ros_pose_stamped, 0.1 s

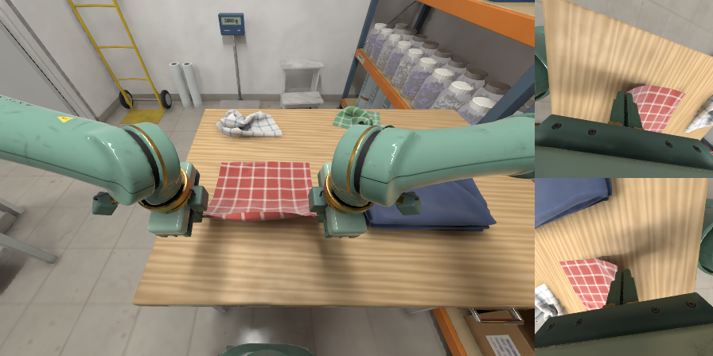R 395 -112 895, 24 0 -97, -97 0 -24, 2. L 396 145 893, 23 1 -97, 97 2 23, 2. Base. Head 0 50. Camera 196 0 1250, 64 0 -77, 0 -100 0
right_pose: {position: {x: 0.3947, y: -0.1123, z: 0.8949}, orientation: {x: -0.703, y: 0.701, z: -0.085, w: 0.088}}
right_gripper: {position: 0.0019}
left_pose: {position: {x: 0.3960, y: 0.1447, z: 0.8930}, orientation: {x: 0.694, y: 0.710, z: 0.084, w: 0.083}}
left_gripper: {position: 0.0024}
base: {forward: 0.0000, left: 0.0000, turn_left: 0.000}
head: {pan: 0.001, tilt: 0.872}

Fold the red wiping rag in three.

right_pose: {position: {x: 0.3738, y: -0.1143, z: 0.8938}, orientation: {x: -0.707, y: 0.705, z: -0.036, w: 0.039}}
right_gripper: {position: 0.0017}
left_pose: {position: {x: 0.3752, y: 0.1426, z: 0.8908}, orientation: {x: 0.698, y: 0.714, z: 0.036, w: 0.033}}
left_gripper: {position: 0.0022}
base: {forward: 0.0000, left: 0.0001, turn_left: 0.000}
